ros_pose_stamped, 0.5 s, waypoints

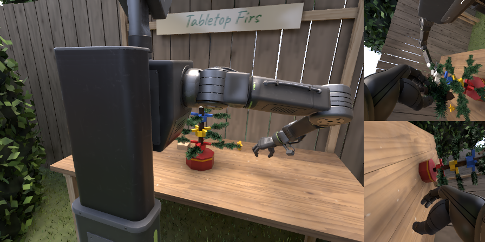R 482 -381 112, 50 0 -87, 1 100 0, 41, tips 13 12 104, 20 66 105, 6 66 105, -8 34 55, -18 33 51. L 482 140 452, 34 -44 -83, 44 86 -28, 20, tips 12 -23 104, 21 -56 105, 5 -55 105, -8 -35 49, -18 -35 43. Base. Camera -464 -314 541, 90 33 -29, 35 -94 0
right_pose: {position: {x: 0.4818, y: -0.3809, z: 0.1122}, orientation: {x: 0.003, y: 0.966, z: 0.001, w: 0.259}}
right_gripper: {position: 0.0407}
right_thumb: {thumb_x: 0.0128, thumb_y: 0.0124, thumb_z: 0.1044}
right_index: {index_x: 0.0197, index_y: 0.0656, index_z: 0.1054}
right_middle: {middle_x: 0.0056, middle_y: 0.0658, middle_z: 0.1052}
right_ring: {ring_x: -0.0081, ring_y: 0.0339, ring_z: 0.0552}
right_little: {little_x: -0.0178, little_y: 0.0329, little_z: 0.0505}
left_pose: {position: {x: 0.4816, y: 0.1395, z: 0.4523}, orientation: {x: 0.187, y: 0.938, z: -0.193, w: 0.220}}
left_gripper: {position: 0.0196}
left_thumb: {thumb_x: 0.0118, thumb_y: -0.0233, thumb_z: 0.1039}
left_index: {index_x: 0.0208, index_y: -0.0562, index_z: 0.1054}
left_middle: {middle_x: 0.0046, middle_y: -0.0549, middle_z: 0.1047}
left_ring: {ring_x: -0.0083, ring_y: -0.0352, ring_z: 0.0486}
left_little: {little_x: -0.0181, little_y: -0.0350, little_z: 0.0435}
base: {forward: 0.0000, left: 0.0000, turn_left: 0.000}

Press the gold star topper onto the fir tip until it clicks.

right_pose: {position: {x: 0.4823, y: -0.3808, z: 0.1119}, orientation: {x: 0.003, y: 0.966, z: 0.001, w: 0.259}}
right_gripper: {position: 0.0405}
right_thumb: {thumb_x: 0.0130, thumb_y: 0.0121, thumb_z: 0.1044}
right_index: {index_x: 0.0198, index_y: 0.0662, index_z: 0.1053}
right_middle: {middle_x: 0.0057, middle_y: 0.0654, middle_z: 0.1052}
right_little: {little_x: -0.0173, little_y: 0.0330, little_z: 0.0503}
left_pose: {position: {x: 0.4825, y: 0.1397, z: 0.4519}, orientation: {x: 0.187, y: 0.938, z: -0.193, w: 0.219}}
left_gripper: {position: 0.0056}
left_thumb: {thumb_x: 0.0124, thumb_y: -0.0301, thumb_z: 0.1022}
left_index: {index_x: 0.0200, index_y: -0.0518, index_z: 0.1044}
left_middle: {middle_x: 0.0045, middle_y: -0.0523, middle_z: 0.1038}
left_ring: {ring_x: -0.0084, ring_y: -0.0349, ring_z: 0.0489}
left_little: {little_x: -0.0177, little_y: -0.0345, little_z: 0.0438}
base: {forward: 0.0343, left: -0.1190, turn_left: 0.294}
